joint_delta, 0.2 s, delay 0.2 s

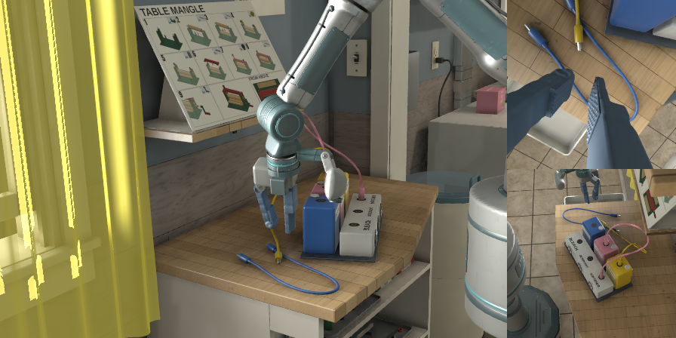R joints -36 39 108 -24 38 -51, 484 253 117, 11 -22 -97, -96 -29 -4, 22. Torso joints 254. Base. Camera -259 1395 596, 57 -78 -25, -82 -58 -4

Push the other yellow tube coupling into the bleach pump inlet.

R574617321605663176500 B500500500
